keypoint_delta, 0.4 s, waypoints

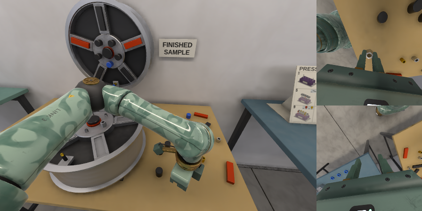R 494 246 18, 0 100 1, -93 0 36, 50. L 79 430 189, -1 100 0, 53 0 85, 18. Base. Head 21 34. Camera 528, 0 56 83, 100 0 0

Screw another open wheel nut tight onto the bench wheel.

R500500500 L440449548481501487517501511 B500500500 E500500
